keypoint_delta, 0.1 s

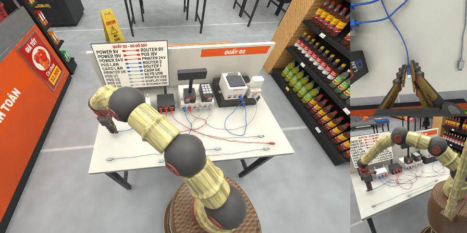R -400 884 515, 0 100 1, 5 1 -100, 13. Base. Camera 1733, 0 82 58, 100 -1 0

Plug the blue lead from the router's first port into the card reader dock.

R500503496507500486496500512 B500500500
